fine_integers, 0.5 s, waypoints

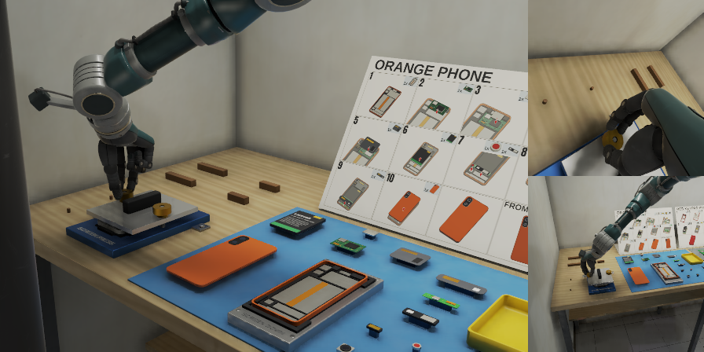R 468 -353 57, 1 0 -100, 73 -68 0, 20, tips 15 32 123, 24 65 125, 6 69 125, -9 41 57, -21 41 52. Base. Camera -471 23 409, 77 -55 -31, -58 -81 1
46823,-35268,5665,-28825,-12486,-148,1950,1457,3228,12288,2403,6484,12474,591,6872,12527,-940,4082,5743,-2132,4061,5210,0,0,0

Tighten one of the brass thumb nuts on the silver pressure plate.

46751,-35233,5649,-30724,-6374,-16,0,1863,6323,10949,2124,4885,11924,533,4923,11731,-1001,4236,5601,-2120,4123,5144,-6,3,1
